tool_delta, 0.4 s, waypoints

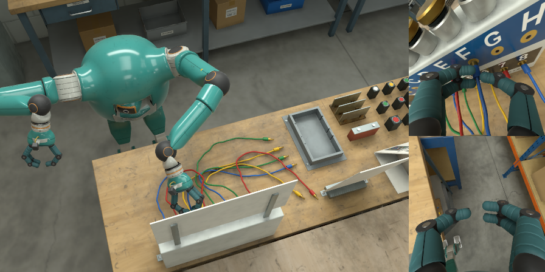R -571 1290 615, -13 82 -56, -98 -18 -4, 18, tips 0 -18 129, 12 17 131, -12 17 130. L -39 1324 452, 37 59 -72, -87 49 -4, 5, tips 0 13 130, 12 -10 130, -12 -8 127. Base. Camera 2390, 0 87 50, 100 0 0

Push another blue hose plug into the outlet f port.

R502499502500500500501t500500500i500500500m500500500 L507495512500501500495t500494497i500503499m500500502 B500500500
